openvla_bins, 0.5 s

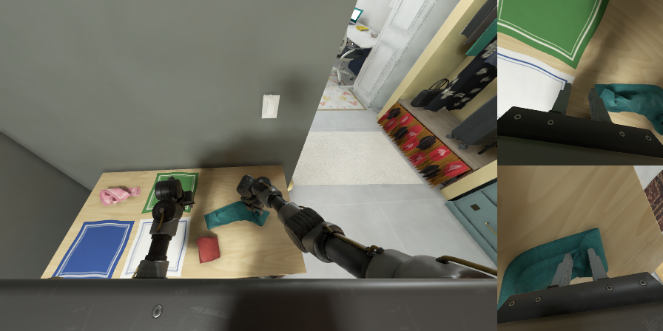R 47 236 853, 26 70 66, 82 19 -53, 30. L -291 191 775, -3 50 87, 97 -18 14, 33. Base. Head 0 52. Camera 1632, 0 -61 -79

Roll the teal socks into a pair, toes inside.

142 119 102 154 94 154 98 128 128 128 128 128 128 77 128 128 128 128 128
